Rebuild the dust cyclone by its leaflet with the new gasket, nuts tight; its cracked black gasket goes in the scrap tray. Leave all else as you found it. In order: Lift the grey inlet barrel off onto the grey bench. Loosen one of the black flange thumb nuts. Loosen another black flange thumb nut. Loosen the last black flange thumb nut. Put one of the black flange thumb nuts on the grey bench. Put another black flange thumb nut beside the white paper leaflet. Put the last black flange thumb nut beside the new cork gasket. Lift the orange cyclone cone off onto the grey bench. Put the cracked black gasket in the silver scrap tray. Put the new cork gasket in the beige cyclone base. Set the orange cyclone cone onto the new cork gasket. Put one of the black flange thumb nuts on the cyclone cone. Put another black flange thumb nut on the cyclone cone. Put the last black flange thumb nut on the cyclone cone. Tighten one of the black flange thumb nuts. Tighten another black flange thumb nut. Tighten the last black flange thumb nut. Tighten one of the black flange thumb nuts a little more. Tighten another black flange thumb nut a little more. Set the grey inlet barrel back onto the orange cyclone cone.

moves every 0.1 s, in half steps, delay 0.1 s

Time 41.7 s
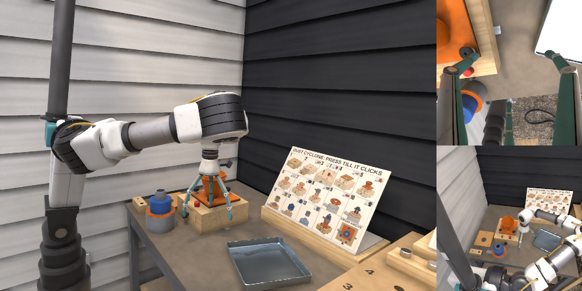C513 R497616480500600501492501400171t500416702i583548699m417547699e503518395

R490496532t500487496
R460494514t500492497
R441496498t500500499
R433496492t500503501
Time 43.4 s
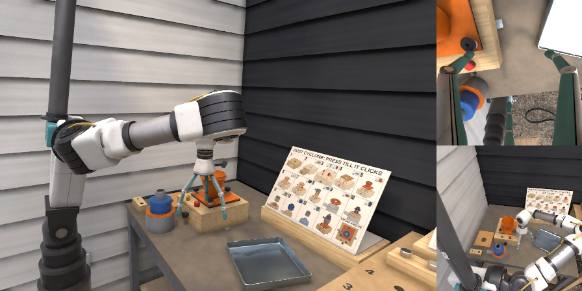C513 R492615480500600500493500400175t500407700i583548699m417547699e503517396

R558500529t500494498
R530500539t500487496
R490496532t500485495
R460496512t500494498
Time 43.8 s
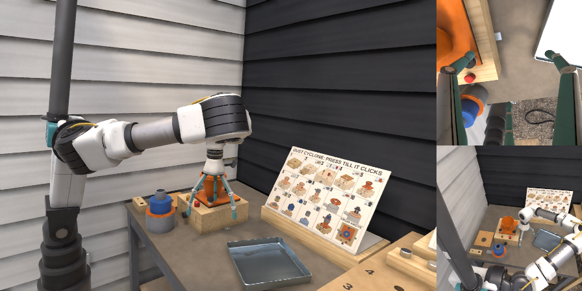C513 R500616483500600500492500400175t500404699i583548699m417547699e503518397

R443496496t500501501e498492499
R438496487t500505502e496492493
R449498473t500509503e493494483
R469498463t500512504
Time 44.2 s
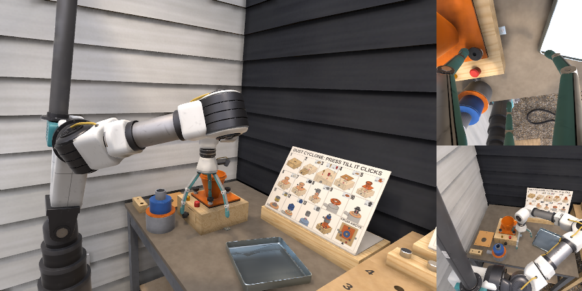C513 R493615484501600501491501400175t500396697i583548699m417547699e503517399

R504500472t500511504
R534498488t500507503
R552498506t500499500
R560498514t500496498
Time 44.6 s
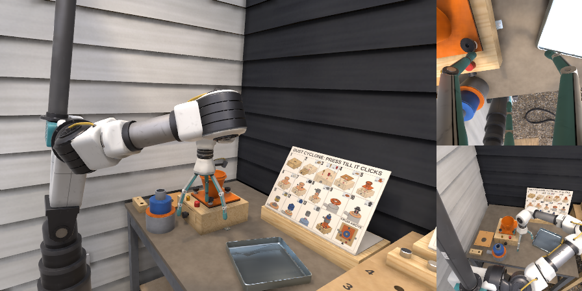C513 R492615480500600500492500400173t500412702i583548699m417547699e503517395

R550500529t500490496
R526500538t500486496
R490496532t500486496
R462496513t500491497
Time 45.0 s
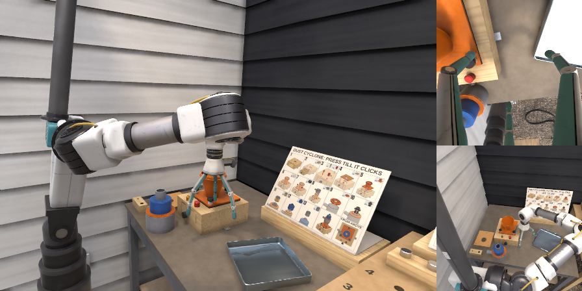C513 R500615483500600500491500400175t500404699i583548699m417547699e503518397

R444496495t500501500e498494499
R438498487t500505501e496492493
R449498473t500509503
R469498463t500512504
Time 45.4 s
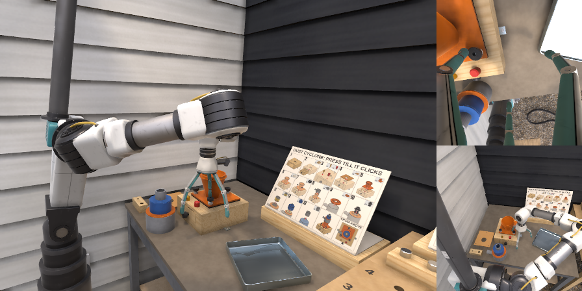C513 R493615484501600501491501400175t500396696i583548699m417547699e503516399

R504498472t500511504
R533498491t500506503
R552498506t500499500
R559498516t500495499
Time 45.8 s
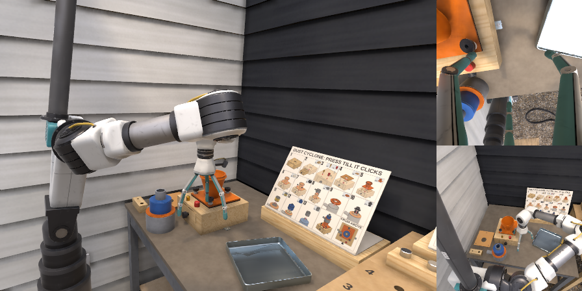C513 R493615480500600500492500400173t500412702i583548699m417547699e503517395

R550498527t500489497
R526498538t500486496
R490496530t500486495e503492526
R462496513
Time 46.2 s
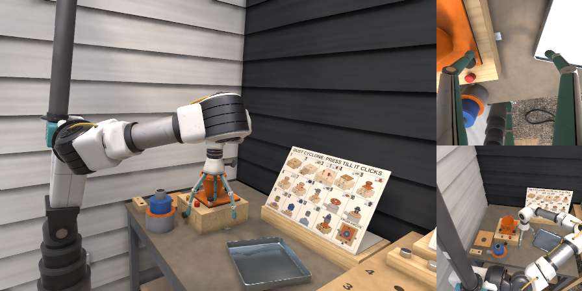C513 R500615483500600500491500400175t500403699i583548699m417547699e503518397

R444496495t500502500
R438498487t500505502
R449498473t500509503
R469498463t500512505
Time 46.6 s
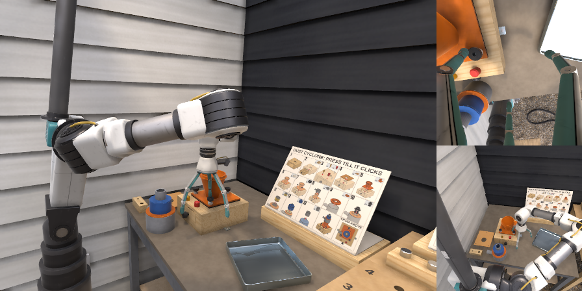C513 R493615484501600500491500400175t500396696i583548699m417547699e503516399

R504498472t500512504
R532500489t500509503
R552498506t500499500
R558498514e503506503
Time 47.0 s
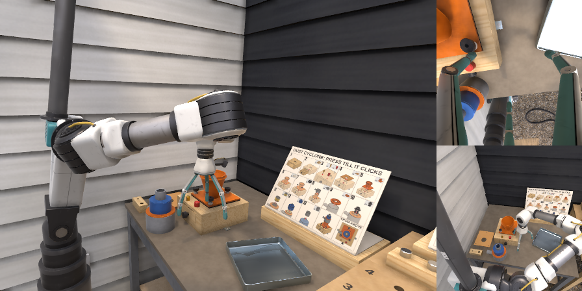C513 R493615480500600500492500400173t500412702i583548699m417547699e503517395

R546498528t500491497e505500524
R523498537t500488496
R489498528t500490496
R462496511t500495498
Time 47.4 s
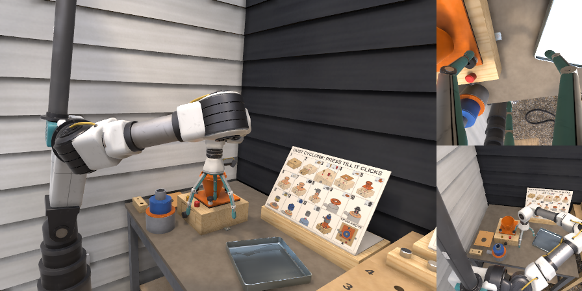C513 R500615483500600500491500400175t500403699i583548699m417547699e503517398

R443496498t500501500
R434496494t500504502
R446498493t500508503
Rt500510504
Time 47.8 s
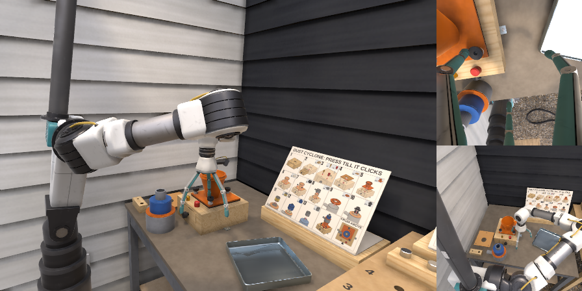C513 R492615484500600500491500400175t500399697i583548699m417547699e503516400

hold
Rt500500501
Rt500498499
R496498501
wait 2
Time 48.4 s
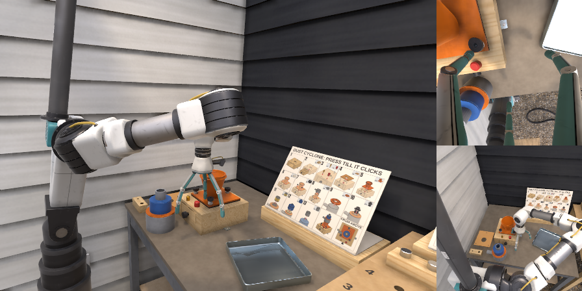C513 R489615483500600500491500400175t500405699i583548699m417547699e503516400

hold
R496498501
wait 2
R496490501
R496480501
R499462496
R501446489500498500500e488480472
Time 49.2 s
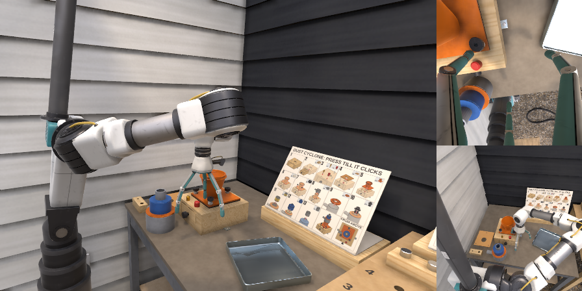C513 R489614484500600500491500400175t500405699i583548699m417547699e503516400

R512422482500494500500
R525402478500486500500
R543390492500472500500
R561388509498458501500
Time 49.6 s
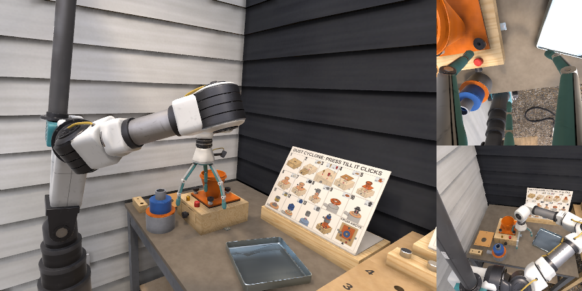C513 R491604481500600500494500400175t500405699i583548699m417547699e501512395

R576402541498446501500
R582422568498438501500e506482559
R586448590500432500500e512488586
R588468604499428498500
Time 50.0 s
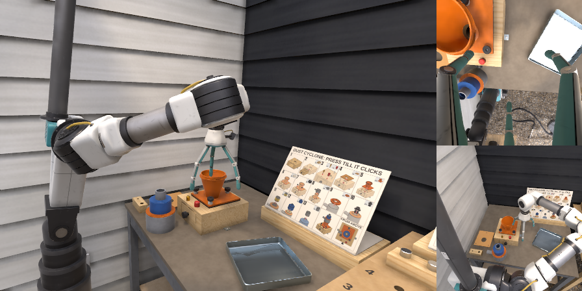C513 R502588485500600500519500402175t500405699i583548699m417547699e500509397

R588480612501424498500
R587488614501422498500
R587496614501420498500
R587500614501420498500
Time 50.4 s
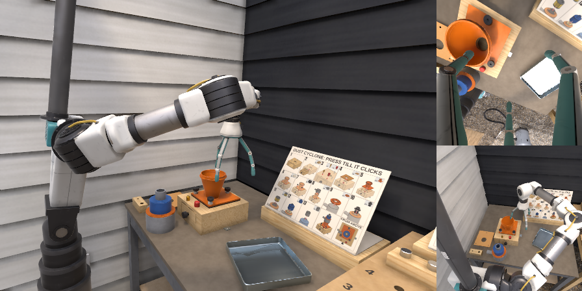C513 R516584502499600500556500417175t500405699i583548699m417547699e503509414

R590510609501422498500e500534629
R594520602501426498500e493542629
R592544582501432498500e493552614
R586568559501440498500
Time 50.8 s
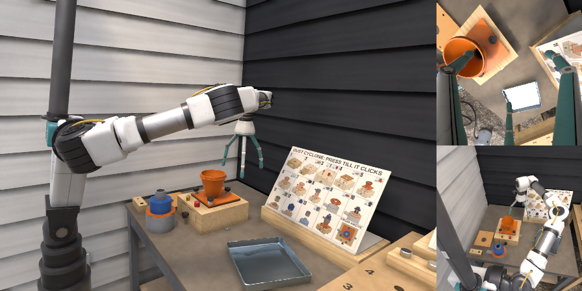C513 R531586519499600499585501447175t500405699i583548699m417547699e503514434

R556594536501450498500
R524610518501460498500
R493610506501472498500
R475598501
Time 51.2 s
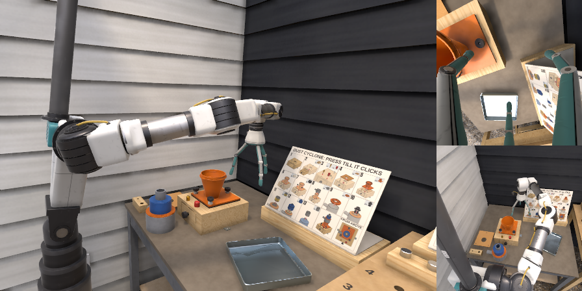C513 R542598527499600499597501474175t500405699i583548699m417547699e503524446

R477576498
R483558499
R492538500
R496526499
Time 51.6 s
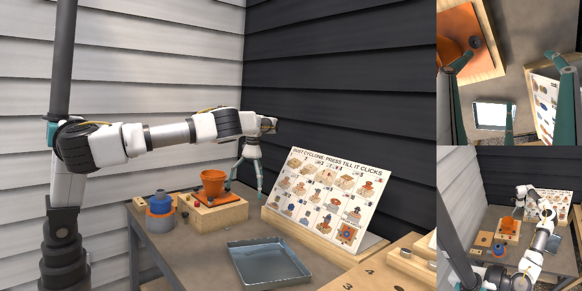C513 R539612527500600500598500481175t500405699i583548699m417547699e505529445

hold
hold
hold
hold
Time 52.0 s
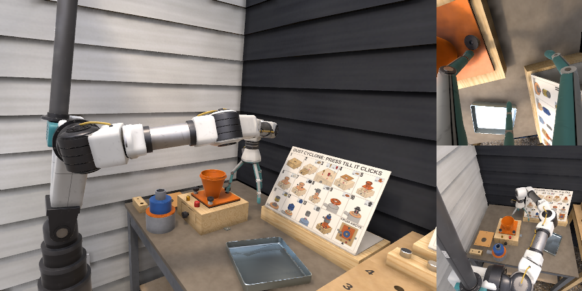C513 R539616527500600500598500481175t500405699i583548699m417547699e505531445

hold
hold
R498496499
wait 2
R506496500
R512496505
R510498520
R501498539
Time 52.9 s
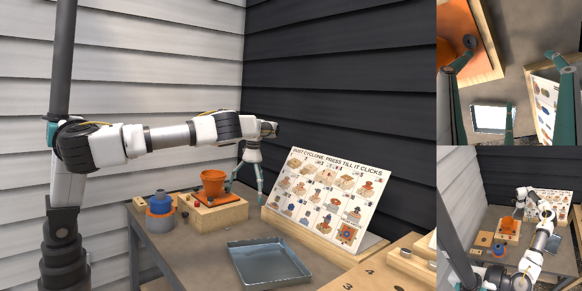C513 R540616527500600500598500481175t500405699i583548699m417547699e505531445

R493498556
R487498564
R474500562t500496499
R460500541t500490497
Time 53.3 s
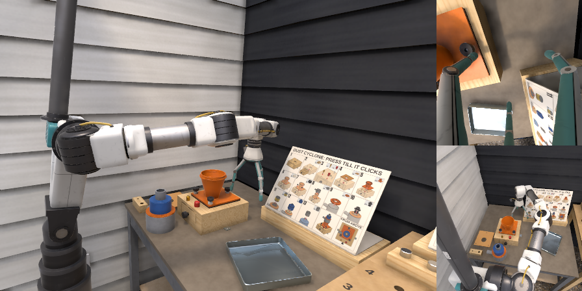C513 R542616533499600500598501482171t500415702i583548699m417547699e503533452

R461496503t500485496
R476496467t500483495
R496496443t500490496
R506498436t500499499
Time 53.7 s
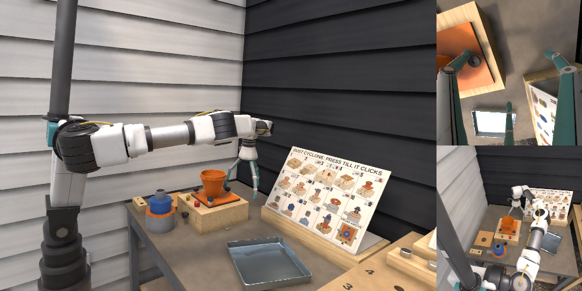C513 R537616535500600500598500481175t500398698i583548699m417547699e502533454

R519498449t500506502
R529498469t500509504
R522498504t500508503
R507498533
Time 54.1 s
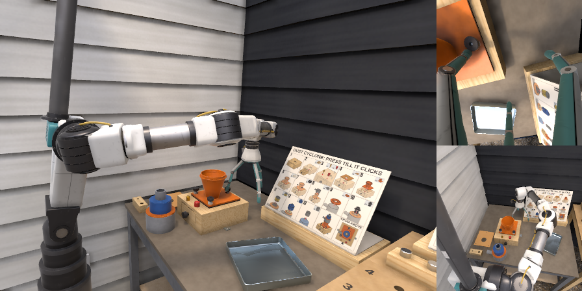C513 R540616527500600500598500481175t500402699i583548699m417547699e505532445

R495498556t500501500
R487496564
R473498560t500494498e477506557
R459500539t500489497
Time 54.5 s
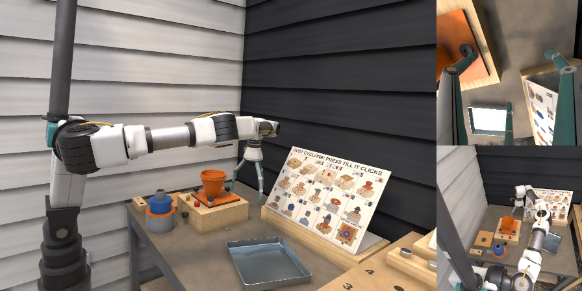C513 R542615534499600500598501482171t500415702i583548699m417547699e503534452

R463498502t500485496
R476498467t500484495
R496496443t500491497
R505496436t500501500
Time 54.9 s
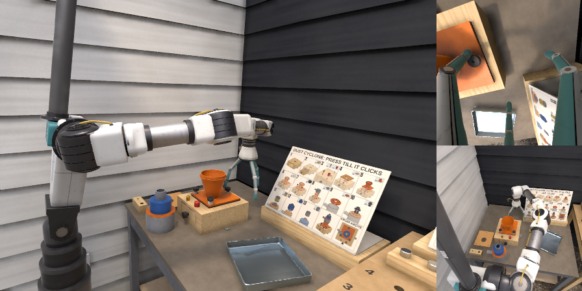C513 R537616535500600500598500481175t500398697i583548699m417547699e502532454

R519498449t500507502
R529498469t500510504
R524498504t500508503
R507498533
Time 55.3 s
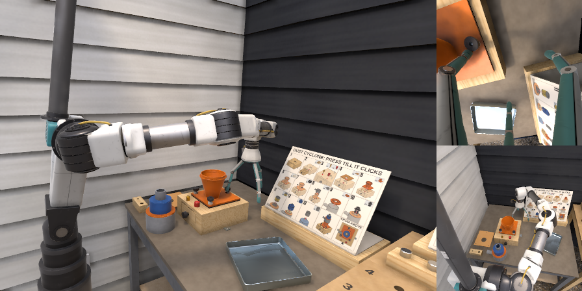C513 R539615527500600500598500481175t500402698i583548699m417547699e505531445

R495496556t500501500
R489496563t500498499
R473500560t500493498
R459500537t500489497
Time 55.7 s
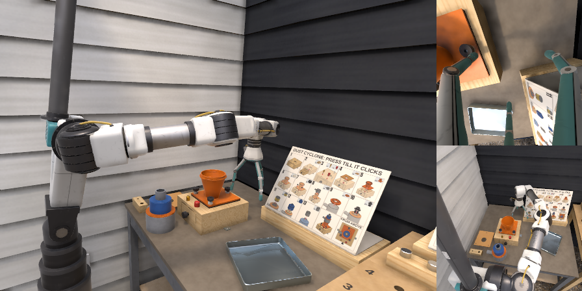C513 R542615534499600500598501482171t500414702i583548699m417547699e502533453

R461498501t500485495
R476498467t500485495
R496496443t500491497
R507498438t500501501
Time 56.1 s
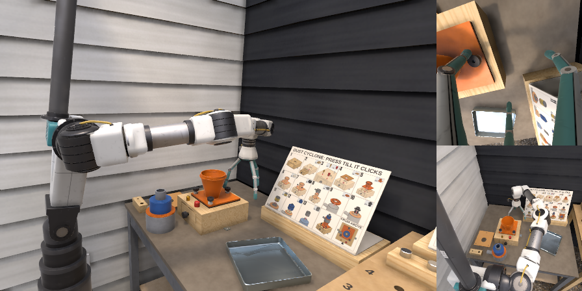C513 R537615535500600500598500481175t500398697i583548699m417547699e502533454

R519498449t500507502
R529498471t500510504
R522498504t500509503
R507498533t500504501
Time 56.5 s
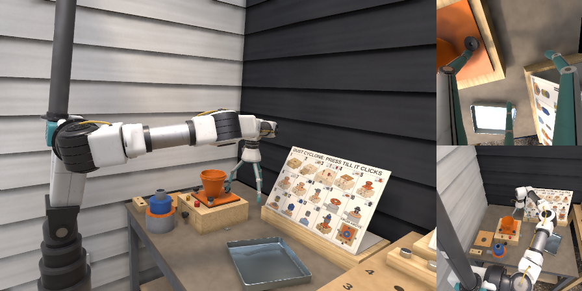C513 R540615527500600500598500481175t500403699i583548699m417547699e505531445

R495496556t500501500
R489496563t500497499
R473498558t500492498
R461498536t500488497
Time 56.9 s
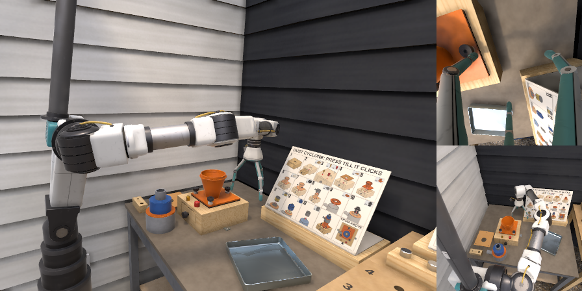C513 R542615532499600500598501482172t500414702i583548699m417547699e502533453

R463498500t500485495
R476496467t500486495
R494496441t500493497e522482438
R498498434t500501501
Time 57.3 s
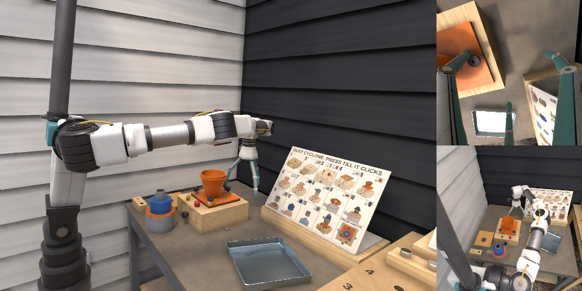C513 R537615535500600500598500481175t500398697i583548699m417547699e502533453

R499498444t500507503
Rt500510504
Rt500506502
hold
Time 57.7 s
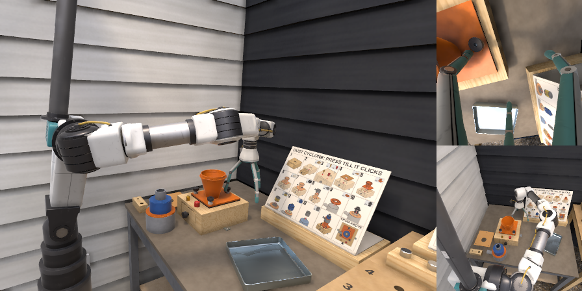C513 R537615527500600500598500481175t500403699i583548699m417547699e505530444

Rt500501500
Rt500499500
R500498500
R515498500
R528498504
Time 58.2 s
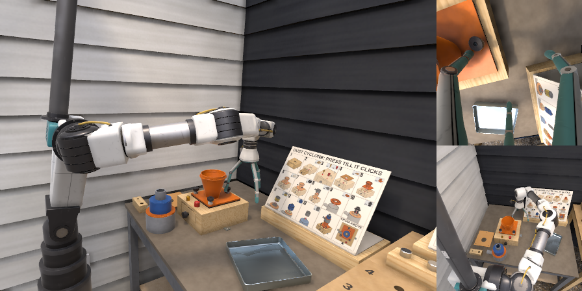C513 R537615527500600500598500481175t500404700i583548699m417547699e505530444

R524496520
R511496538
R497496555
R490496565
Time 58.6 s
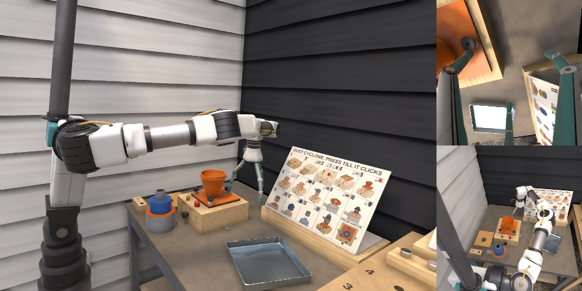C513 R541615529499600499598500482175t500406700i583548699m417547699e504532448

R475500564t500496498
R458502541t500490496
R461498503t500485495
R476496467t500484494
